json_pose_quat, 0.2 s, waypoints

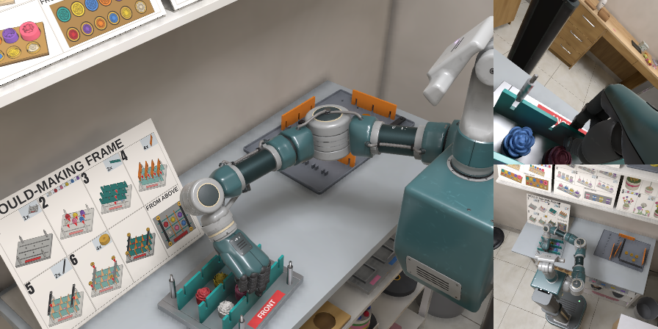R 341 223 59, -9 1 -100, -100 -3 9, 0, tips 15 37 125, 16 56 126, 7 45 65, -10 42 58, -22 41 52. Base. Camera -220 868 1034, 53 -59 -61, -75 -66 -1
{"arm": {"position": [0.341, 0.223, 0.059], "rotation": [0.027, 0.718, -0.694, -0.038], "gripper": 0.000, "thumb": [0.015, 0.037, 0.125], "index": [0.016, 0.056, 0.126], "middle": [0.007, 0.045, 0.065], "ring": [-0.010, 0.042, 0.058], "little": [-0.022, 0.041, 0.052]}, "base": [0.000, 0.000, 0.000]}

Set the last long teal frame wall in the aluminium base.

{"arm": {"position": [0.341, 0.223, 0.060], "rotation": [0.022, 0.719, -0.693, -0.043], "gripper": 0.004, "thumb": [0.015, 0.032, 0.125], "index": [0.015, 0.062, 0.126], "middle": [0.007, 0.042, 0.070], "ring": [-0.010, 0.041, 0.063], "little": [-0.022, 0.041, 0.055]}}
